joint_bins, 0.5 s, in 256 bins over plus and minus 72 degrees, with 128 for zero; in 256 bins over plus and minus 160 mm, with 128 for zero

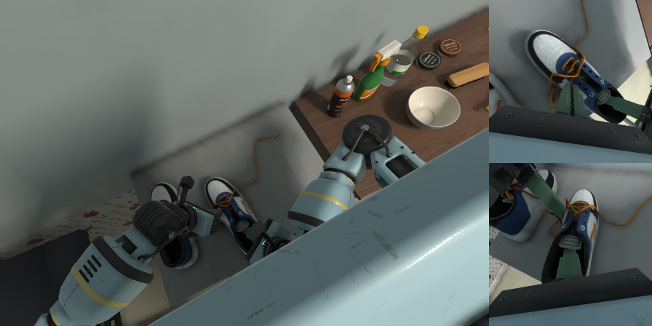R joints 92 21 -101 136 -160 95 93, 376 -6 84, 65 25 -72, 35 -93 0, 0. L joints 111 31 -100 102 -81 58 9, 464 36 97, -6 -41 -91, -84 -48 26, 3. Torso joints 441. Base. Camera 307 -37 744, 33 -11 -94, -59 -80 -11

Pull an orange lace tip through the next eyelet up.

128 128 128 128 128 128 128 0 128 127 128 127 128 128 129 14 128 128 128 128
